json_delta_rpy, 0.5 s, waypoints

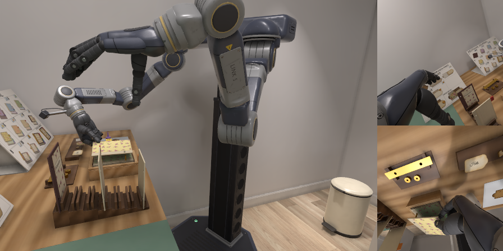R 476 -204 101, -20 95 -23, -17 -27 -95, 0, tips 16 42 124, 17 53 125, 6 45 63, -10 43 56, -22 41 51. L 599 177 338, 20 -45 -87, -73 52 -44, 96, tips 15 12 123, 21 -106 124, 4 -106 125, -13 -107 122, -28 -104 102. Base. Camera 781 568 371, -69 -67 -25, -70 71 2

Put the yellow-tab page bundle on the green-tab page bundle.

{"right": {"position": {"x": -0.1, "y": 2.8, "z": -3.2}, "rotation": {"roll": 0.7, "pitch": 1.5, "yaw": 0.0}, "thumb": {"thumb_x": 4.4, "thumb_y": 22.2, "thumb_z": -9.5}, "index": {"index_x": 3.1, "index_y": -22.1, "index_z": -10.9}, "ring": {"ring_x": -0.3, "ring_y": -0.1, "ring_z": -0.1}, "little": {"little_x": 0.4, "little_y": 0.0, "little_z": -0.1}}, "left": {"position": {"x": 0.0, "y": -0.1, "z": 0.1}}, "base": {"forward": -0.1, "left": 0.1, "turn_left": 0.0}}
